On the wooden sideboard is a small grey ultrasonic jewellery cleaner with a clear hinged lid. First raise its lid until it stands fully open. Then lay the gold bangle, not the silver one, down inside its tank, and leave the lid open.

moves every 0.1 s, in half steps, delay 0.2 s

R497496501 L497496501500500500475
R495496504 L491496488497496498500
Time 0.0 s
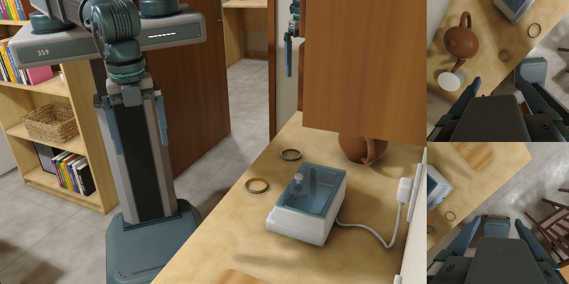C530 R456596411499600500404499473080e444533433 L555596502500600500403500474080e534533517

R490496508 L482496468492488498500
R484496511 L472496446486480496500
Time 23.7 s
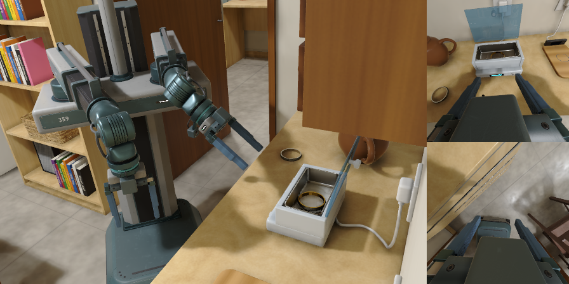C530 R442652422500600500404500473080e430589444 L514627445569562461451500413080e467589494

hold
hold
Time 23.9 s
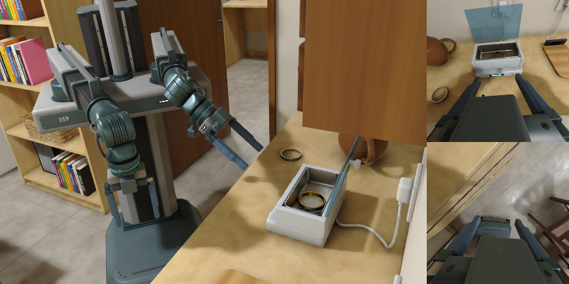C530 R441652422500600500404500473080e430589444 L514627445568562461451500413080e467589494

hold
hold
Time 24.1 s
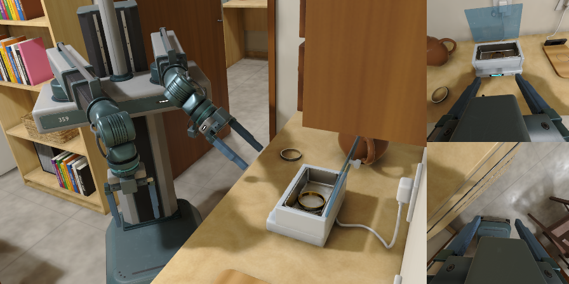C530 R441652422500600500404500473080e430589444 L514627445568562461451500413080e467589494

hold
hold
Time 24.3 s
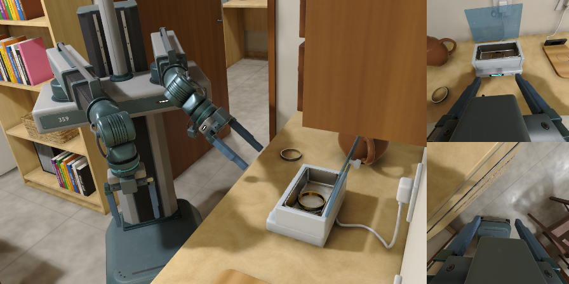C530 R441652422500600500404500473080e430589444 L514627445568562461451500413080e467589494

done
